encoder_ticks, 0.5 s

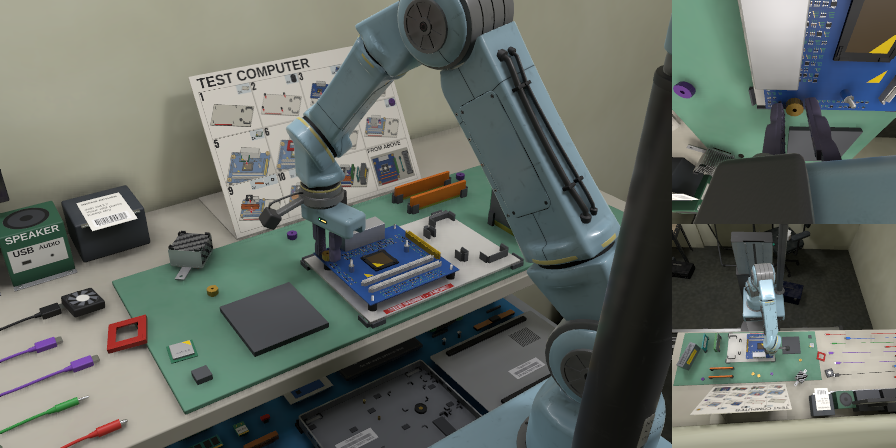R joints -17 29 -8 109 -7 49 71, 525 93 51, 0 0 -100, -98 -22 0, 22. Torso joints 463. Base. Camera -257 564 625, 73 -46 -50, -55 -84 -2
1851,2381,1957,3292,1972,2600,2852,22,463,0,0,2048

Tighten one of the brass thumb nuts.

1994,2376,2165,3306,1822,2594,2289,22,463,0,0,2048
